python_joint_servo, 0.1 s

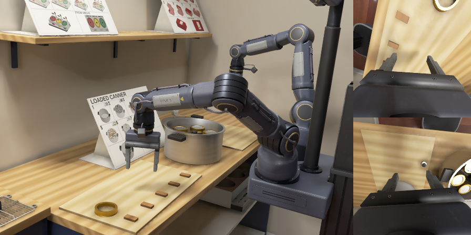R joints -15 14 -29 92 -14 72 -18, 431 -338 233, 0 0 -100, -17 99 0, 76. L joints 67 40 63 89 -58 75 -60, 445 447 106, 0 0 -100, 91 41 0, 82. Torso joints 538. Base. Camera -241 1505 613, 46 -85 -25, -87 -49 7
right.servo_j([-0.264, 0.237, -0.498, 1.613, -0.239, 1.252, -0.322])
right.gripper.move(0.076)
left.servo_j([1.178, 0.706, 1.099, 1.551, -1.009, 1.309, -1.041])
left.gripper.move(0.082)
torso.move(0.538)
base.move(0.000, 0.000, 0.000)

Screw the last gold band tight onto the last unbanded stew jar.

left.servo_j([1.194, 0.758, 1.036, 1.410, -1.013, 1.305, -1.013])
